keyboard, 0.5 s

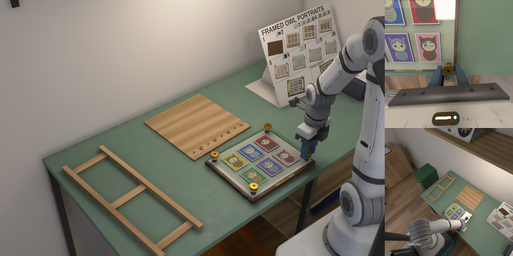R 369 980 1100, -1 100 0, 73 0 68, 31. Base. Camera 1032, 0 63 78, 100 0 0

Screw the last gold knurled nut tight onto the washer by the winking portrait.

> f1 s1 q64
